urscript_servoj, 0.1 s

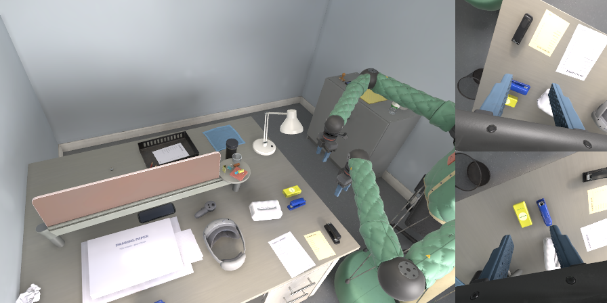R joints 92 32 -96 112 90 -84 40, 685 -17 356, 0 0 -100, -64 77 0, 52. L joints 84 55 -87 133 85 -91 45, 563 189 356, 0 0 -100, 54 84 0, 52. Torso joints 794. Base. Camera 801 1203 1345, 23 -70 -68, -92 -38 7
servoj([1.6105, 0.5643, -1.6812, 1.9534, 1.5627, -1.4733, 0.6951]) # right
rq_move(135) # right
servoj([1.4608, 0.9647, -1.5268, 2.3188, 1.4860, -1.5830, 0.7786]) # left
rq_move(134) # left
set_torso([0.794])
set_base([0.000, 0.000, 0.0000])

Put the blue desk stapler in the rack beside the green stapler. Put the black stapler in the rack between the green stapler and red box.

servoj([1.5483, 0.5271, -1.7203, 1.9136, 1.4904, -1.4205, 0.6660]) # right
servoj([1.3935, 0.9724, -1.5917, 2.3392, 1.3757, -1.5239, 0.7304]) # left
set_base([0.000, 0.000, 0.0001])
